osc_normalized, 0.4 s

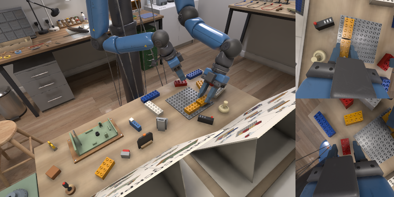R 359 -59 63, 31 34 -89, 74 -67 0, 50. L 525 -127 42, -12 -48 -87, -97 24 0, 30. Base. Camera 729 -670 530, -54 52 -66, 74 67 -8

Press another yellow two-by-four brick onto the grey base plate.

[0.000, 0.000, 0.000, 0.000, 0.000, 0.000, -0.07, -0.016, -0.026, -0.022, 0.000, -0.001, 0.014, 0.57, 0.000, 0.000, 0.000]
